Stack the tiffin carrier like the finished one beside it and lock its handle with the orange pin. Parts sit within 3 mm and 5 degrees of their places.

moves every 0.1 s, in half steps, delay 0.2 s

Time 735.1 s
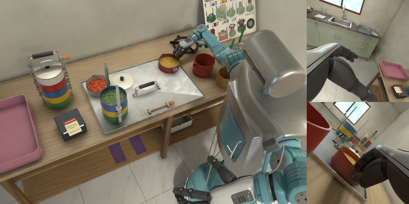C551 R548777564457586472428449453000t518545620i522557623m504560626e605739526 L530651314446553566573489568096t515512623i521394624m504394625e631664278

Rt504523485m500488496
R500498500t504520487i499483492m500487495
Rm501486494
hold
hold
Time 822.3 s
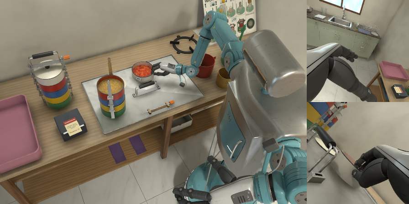C551 R513776526437575521428433520000t519549618i523561624m504559627e586696539 L530651314446553565573489568096t515512623i521394624m504394625e631664278

R500500498500500500500
hold
R500500500
R502502500500500500500t501514492i498489496m500492496
Rt500505498i499496499m500497499
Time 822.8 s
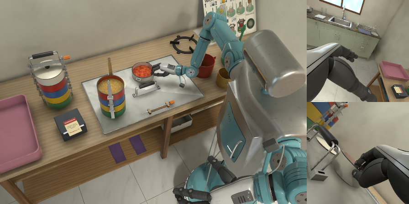C551 R513777526437575521428434520000t519549617i523561624m504559627e586697539 L530651314446553565573489568096t515512623i521394624m504394625e631664278

Rt500499500i500501500m500501500
R500500500t500498500m500501500
Rt500497500i501501499m500501499
Ri500501500m500502500
R500496500t498488504i500507501m500508499
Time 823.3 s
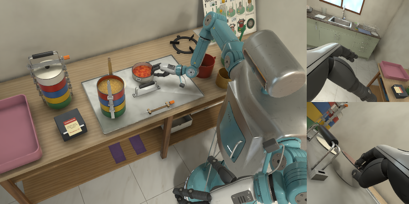C551 R513777526437575521428434521000t519549617i523564624m504561628e586697539 L530651314446553566573489568096t515512623i521394624m504394625e631664278

R500480500t497479506i499512501m500510498
R498462498t497480506i498510501m500507498
R489446487500498500500i498504500m500502499
R476438471t499495501i499498500
R461440452500496502500t499498501i499496500
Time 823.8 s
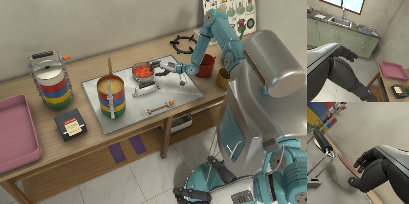C551 R513772525437575521428434520030t516528623i522575625m504570625e586693540 L530651314446553566573489568096t515512623i521394624m504394625e631664278

R452446437500496502500i500495500
R447452427500496502500
R447456423500494502500
R449456423498494502500
R451456421498494502500
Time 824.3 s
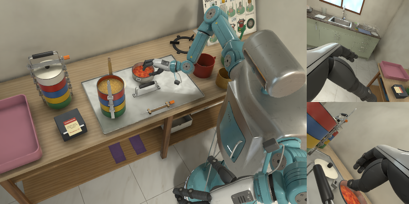C551 R501757510436574519428433518030t515525625i521570625m504570625e585690539 L530651314446553565573489568096t515512623i521394624m504394625e631664278

R453456421500492502500
R455456421500492502500
R459454420500490504500
R461452420498488504500e456558473
R465452424498488504500e454546471
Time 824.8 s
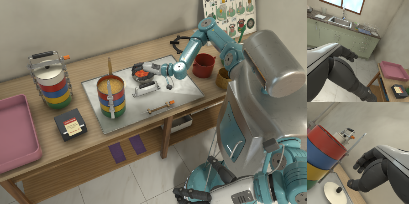C551 R488745489434573515428432514030t515525625i521569625m504570625e579706537 L530651314446553565573489568096t515512623i521394624m504394625e631664278

R468454432500488504500
R471464448500486504500
R472476466498484504500
R475488485498486504500
R480498499498490504500
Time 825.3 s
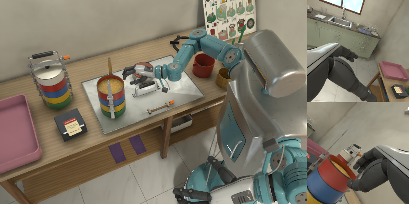C551 R479734471430571506429430506030t515525625i521569625m504570625e568718530 L530651314446553565573489568096t515512623i521394624m504394625e631664278

hold
R498502502
hold
hold
R498516500
R498530502
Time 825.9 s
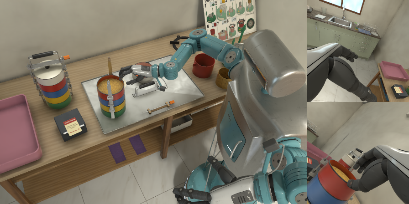C551 R475733470428570502430428502030t515525625i521569625m504570625e568717530 L530651314446553566573489568096t515512623i521394624m504394625e631664278

R500538502
R500540502
R500532500
R500522498
R500512500
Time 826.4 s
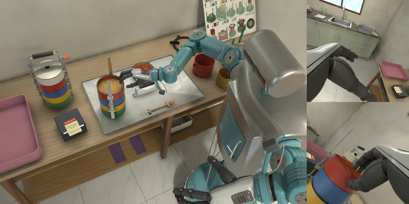C551 R475740470428570502430428502030t515525625i521569625m504570625e569720530 L530651314446553566573489568096t515512623i521394624m504394625e631664278

R500504500
hold
hold
Rt501514500i500493501m500492501
Rt503526493i500485495
Rt504528490i500485495m500491500
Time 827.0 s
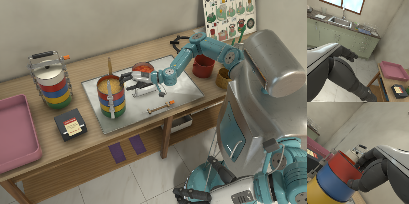C551 R475743470428570502430428502029t515525625i521569625m504569625e569722529 L530651314446553566573489568096t515512623i521394624m504394625e631664278

Rt505527488i499485495m500493499
Rt505526485i499486494m500493499
Rt504526483m500488497
Rm500488496
Rt504522485i499487495
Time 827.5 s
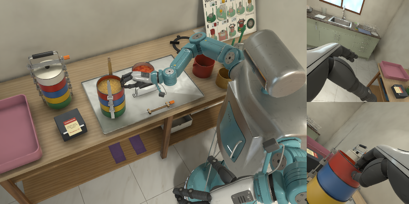C551 R475744470429570502430429502000t518547620i522561624m504562628e569722529 L530651314446553566573489568096t515512623i521394624m504394625e631664278

Rt503519488
Rt503517489
hold
hold
R500490500500500498500
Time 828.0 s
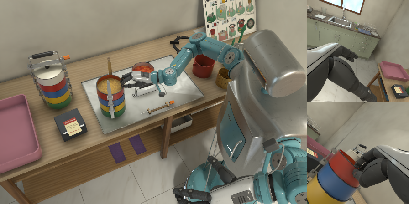C551 R475744470429570501430429502000t518551617i522562624m504562628e569722529 L530651314446553566573489568096t515512623i521394624m504394625e631664278

R500482500502500496500
R502478498502500496500
R502478498500500496500
R504480498500500498500
R504482500500502498500
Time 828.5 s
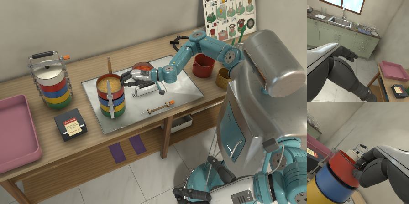C551 R475740470432573502427432502000t518551617i522562624m504562628e568720529 L530651314446553565573489568096t515512623i521394624m504394625e631664278

R502488500
hold
hold
R500478500500498506500
R500456500500498508500
